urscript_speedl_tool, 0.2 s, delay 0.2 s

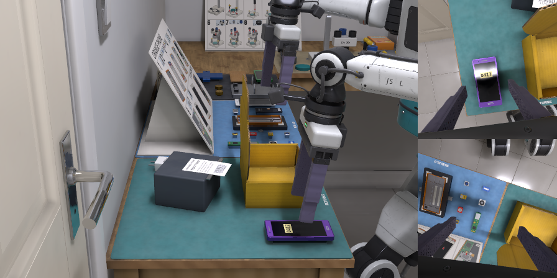R 156 409 1264, -9 100 0, 17 2 -99, 128. L 172 499 876, -13 99 0, -1 0 100, 85. Base. Camera 1355, 0 39 92, 100 0 0

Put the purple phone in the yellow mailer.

speedl(in_tool([0.000, 0.000, 0.000, 0.00, 0.00, 0.00]), a=5) # right
rq_move(0) # right
speedl(in_tool([-0.011, 0.001, 0.089, 0.00, 0.00, 0.00]), a=5) # left
rq_move(85) # left
set_base([0.000, 0.000, 0.00])
